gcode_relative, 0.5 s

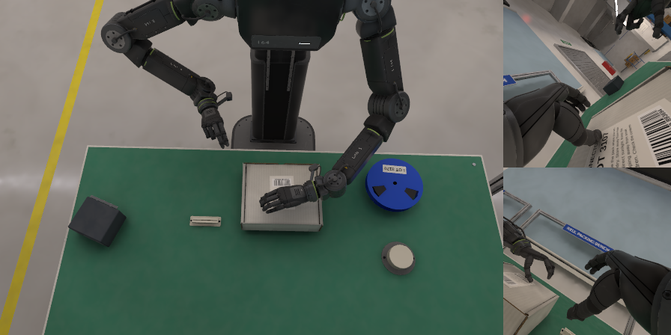R 350 -173 167, 77 36 -53, 54 10 84, 70, tips 12 -2 105, 20 81 105, 5 80 106, -9 34 55, -18 33 50. L 516 -27 103, 19 -64 -74, -21 72 -67, 44, tips 12 -13 104, 17 -69 106, 4 -70 105, -11 -70 102, -22 -68 93. Base. Camera 891 -56 1194, -41 -3 -91, -4 100 -1

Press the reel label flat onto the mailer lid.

T1 G91 G1 X0.5 Y-0.1 Z-0.2 A0.0 B0.0 C0.0 S69.7
T2 G91 G1 X-27.3 Y-1.3 Z11.2 A0.0 B0.0 C0.0 S49.2
T2 M100 (thumb) -0.3 2.7 0.5
